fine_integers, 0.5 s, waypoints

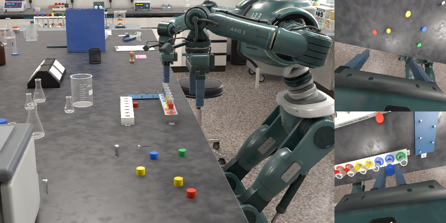R 392 -306 119, 0 0 -100, 0 -100 0, 24. L 387 458 253, 0 -1 -100, -1 -100 1, 110. Base. Camera 600 1770 613, -10 -95 -29, -99 10 0
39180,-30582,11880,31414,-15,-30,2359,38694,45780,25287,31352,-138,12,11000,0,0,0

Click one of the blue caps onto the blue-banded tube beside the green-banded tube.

39399,-30404,9880,31372,9,-106,1371,38662,45838,25320,31408,-6,10,11000,-11,13,2
